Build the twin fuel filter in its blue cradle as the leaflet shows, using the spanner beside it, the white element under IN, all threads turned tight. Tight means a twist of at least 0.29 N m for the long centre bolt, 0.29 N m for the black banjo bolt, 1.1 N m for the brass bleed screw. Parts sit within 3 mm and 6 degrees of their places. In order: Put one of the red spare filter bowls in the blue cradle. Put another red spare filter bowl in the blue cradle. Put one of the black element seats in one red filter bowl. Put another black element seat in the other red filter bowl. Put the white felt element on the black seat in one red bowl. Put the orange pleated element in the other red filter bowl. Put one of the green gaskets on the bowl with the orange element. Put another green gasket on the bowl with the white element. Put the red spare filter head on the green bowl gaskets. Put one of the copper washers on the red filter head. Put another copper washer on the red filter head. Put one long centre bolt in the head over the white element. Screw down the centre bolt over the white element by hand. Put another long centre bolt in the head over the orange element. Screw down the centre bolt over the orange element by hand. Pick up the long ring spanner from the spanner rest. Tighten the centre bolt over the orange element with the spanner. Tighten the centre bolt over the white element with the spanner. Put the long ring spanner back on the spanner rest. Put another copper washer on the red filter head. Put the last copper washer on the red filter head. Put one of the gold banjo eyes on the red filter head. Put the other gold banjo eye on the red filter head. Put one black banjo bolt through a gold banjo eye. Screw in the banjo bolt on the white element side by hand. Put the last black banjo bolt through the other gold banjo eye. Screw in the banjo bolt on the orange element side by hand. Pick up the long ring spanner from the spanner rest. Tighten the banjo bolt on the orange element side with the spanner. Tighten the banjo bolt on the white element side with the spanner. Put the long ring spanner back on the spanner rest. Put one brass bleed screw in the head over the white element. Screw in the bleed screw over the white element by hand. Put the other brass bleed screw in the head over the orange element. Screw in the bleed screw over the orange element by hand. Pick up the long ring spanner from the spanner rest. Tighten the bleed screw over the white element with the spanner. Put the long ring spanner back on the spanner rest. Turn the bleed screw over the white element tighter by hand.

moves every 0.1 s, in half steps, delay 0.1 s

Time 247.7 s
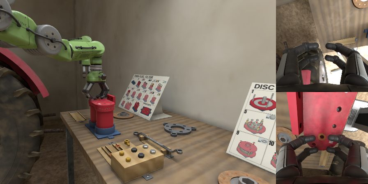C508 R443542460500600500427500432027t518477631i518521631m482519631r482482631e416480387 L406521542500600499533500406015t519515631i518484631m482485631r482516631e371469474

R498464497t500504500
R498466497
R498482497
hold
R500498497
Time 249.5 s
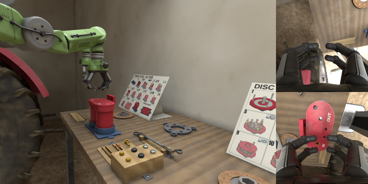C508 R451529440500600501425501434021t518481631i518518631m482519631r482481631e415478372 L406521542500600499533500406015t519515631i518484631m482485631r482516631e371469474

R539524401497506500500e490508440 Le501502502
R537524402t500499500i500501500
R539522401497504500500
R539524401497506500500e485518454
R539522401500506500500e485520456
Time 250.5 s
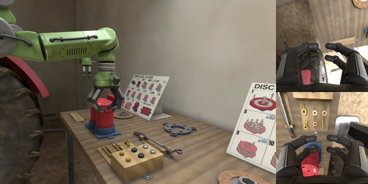C508 R470544392499600501419500442023t518480631i518519631m482519631r482480631e407485348 L406521542500600499533500406015t519515631i518484631m482485631r482516631e371470474

R519564446499504498500
R515568459499504498500
R510572473499504498500
R505570484
R501570492500502500500
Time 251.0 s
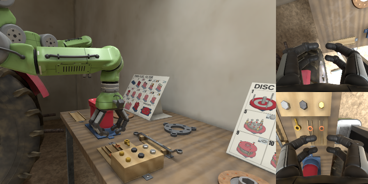C508 R474562383499600500417499444023t518480631i518519631m482519631r482480631e407492347 L406521542500600500533500406015t519515631i518484631m482485631r482516631e371470474

R499564496502502499500
R499540498
R498514497
hold
hold
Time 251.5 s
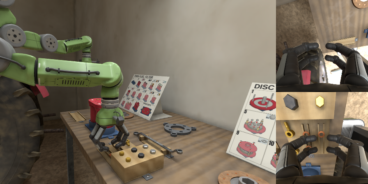C508 R474571383500600500417500445023t518480631i518519631m482519631r482480631e407495347 L406521542500600500533500406015t519515631i518484631m482485631r482516631e371470474

R498514501
R500528503
R500528500
R500518497
hold
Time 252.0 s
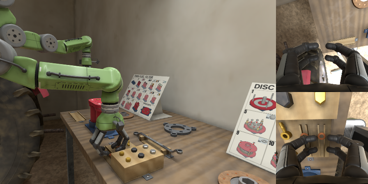C508 R474576383500600500417500445023t518480631i518519631m482519631r482480631e408496348 L406521542500600500533500406015t519515631i518484631m482485631r482516631e371470474

R499502498
hold
Rt500503500i500497500m500496500r500503500
Rt500505500i500495500m500494500r500506500
Rt500505500i500495500
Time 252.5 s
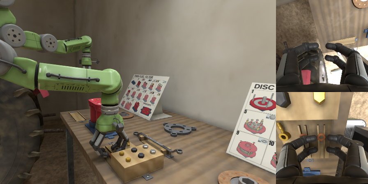C508 R474576383500600500417500445018t518483631i518517631m482516631r482482631e408496347 L406521542500600500533500406015t519515631i518484631m482485631r482516631e371470474

Rt500504500i500495500m500494500r500506500
Rt500498499i500499499m500494499r500506499
Rt500499498i500497498m500497498r500502498
Rt500502498i500494497m500494496r500506496
hold
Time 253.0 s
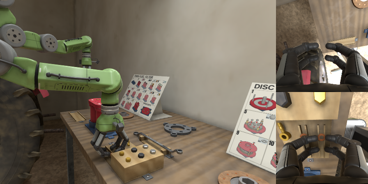C508 R474576383500600501417500445015t518483630i518515630m482513631r482484631e408496347 L406521542500600500533500406015t519515631i518484631m482485631r482516631e371470474

Ri500495498
Rt500503498
Ri500495497
hold
hold
R499492498
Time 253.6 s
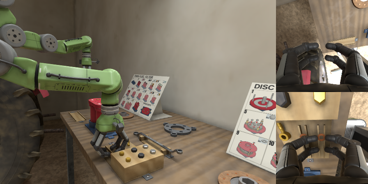C508 R474576383500600500417500445015t518483631i518514630m482514631r482484631e408496347 L406521542500600500533500406015t519515631i518484631m482485631r482516631e371470474

R499486498
R499480498
R499470498
R499438498
R498408504498498501500
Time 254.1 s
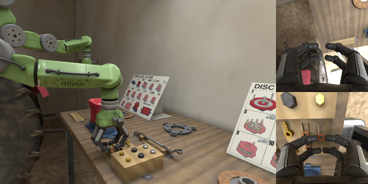C508 R474568383500600501417501445015t518483631i518514630m482508628r482491628e406494347 L406521542500600499533500406015t519515631i518484631m482485631r482516631e371470474

R492396516498492501500
R487400532498484501500e505460506 Le501502502
R478414551500474500500e508476507 Le500494500
R475428566500468500500
R471450574500464503500
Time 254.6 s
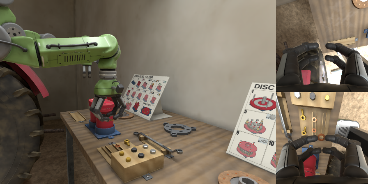C508 R470545394501600500427501431015t518483631i518514630m482508628r482491628e407487348 L406521542500600499533500406015t519515631i518484631m482485631r482516631e371469474

R470464580500462503500
R469476578501462502500
R469480578501462502500
R467482577501462502500
R469484578501462502500
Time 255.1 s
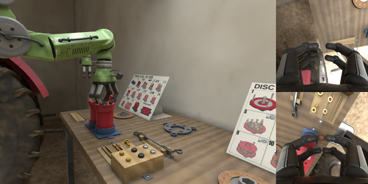C508 R462538415500600499455499411015t518483631i518514630m482508628r482491628e412484357 L406521542500600500533500406015t519515631i518484631m482485631r482516631e371469474

R470486577503462500500
R471490574503462500500
R471504569503466500500
R475514561502470499500
R485512536502482499500
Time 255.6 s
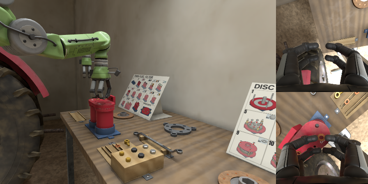C508 R455538435500600499486499401015t518483631i518514630m482508628r482491628e415482369 L406521542500600500533500406015t519515631i518484631m482485631r482516631e371469474

hold
hold
hold
R499500496
hold
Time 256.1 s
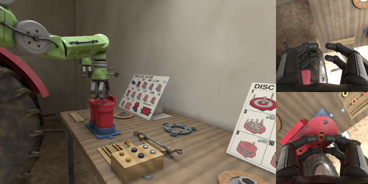C508 R454538436500600500488500401015t518483631i518514630m482508628r482491628e415482370 L406521542500600500533500406015t519515631i518484631m482485631r482516631e371469474

hold
R500500497
R500500497
hold
hold
R500510497
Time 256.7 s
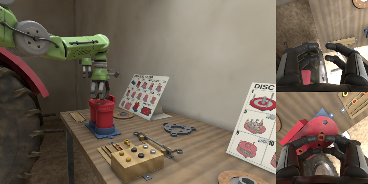C508 R454539436500600500488500401015t518483631i518514630m482508628r482491628e415482370 L406521542500600499533500406015t519515631i518484631m482485631r482516631e371469474

R502518496
R502518496
R500512497
R500506497
hold
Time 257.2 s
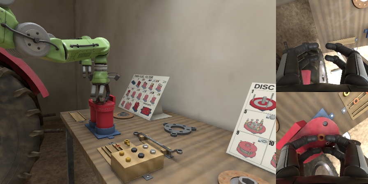C508 R455542436500600500488500401015t518483631i518514630m482508628r482491628e416484369 L406521542500600499533500406015t519515631i518484631m482485631r482516631e371469474

hold
hold
hold
Rt500504497i500496498
hold
R498496497
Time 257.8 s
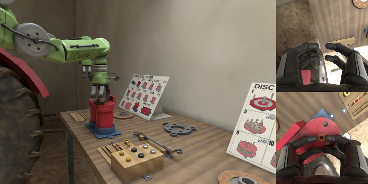C508 R455543436500600500488500401015t518484630i518515630m482508628r482491628e415484369 L406521542500600499533500406015t519515631i518484631m482485631r482516631e371469474

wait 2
R500500497
Rt500502499i500496498
Rt500501500i500499500
Rt500499500i500501500m500501500r500499500
Rt500498500i500502500m500502500r500498500
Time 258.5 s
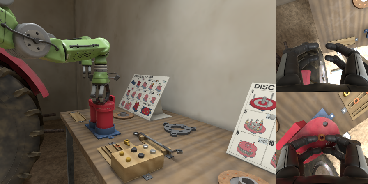C508 R455542436500600500488500401015t518484630i518515631m482508628r482491628e415484369 L406521542500600499533500406015t519515631i518484631m482485631r482516631e371469474

Rt500497500i500503500m500503500r500497500
Ri500503500m500508501r500493501
Rt500499501m500508502r500493502
Rm500507502
hold
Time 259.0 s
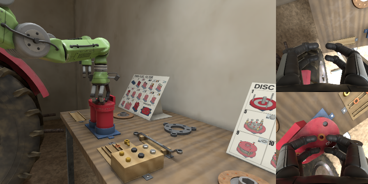C508 R455542436500600500488500401021t518481630i518518631m482515629r482484629e415484369 L406521542500600499533500406015t519515631i518484631m482485631r482516631e371469474

Rm500502501r500498501
hold
R499492498
R499482498
R499470496
R499464496
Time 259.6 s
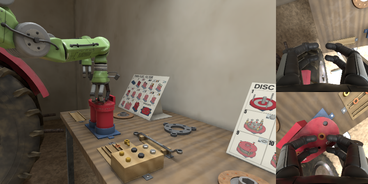C508 R455540436500600500488500401021t518481631i518519631m482518631r482482630e415482369 L406521542500600499533500406015t519515631i518484631m482485631r482516631e371469474

R499474496
hold
hold
hold
R519476476501510502500
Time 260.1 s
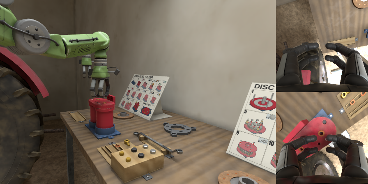C508 R455536436500600500488500401021t518481631i518519631m482518631r482482630e416481369 L406521542500600499533500406015t519515631i518484631m482485631r482516631e371469474

R540458450502522503500
R557480430505530504500
R565518419504534505500
R568542417504536505500
R567546420502536503500
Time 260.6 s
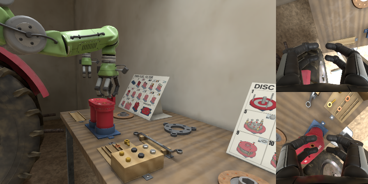C508 R469535419497600504463503407021t518481631i518519631m482518631r482482631e418482362 L406521542500600500533500406015t519515631i518484631m482485631r482516631e371469474

R566550421502536503500
R567548423502536503500
R564548422504534505500
R563548421504534505500
R565550419501536504500
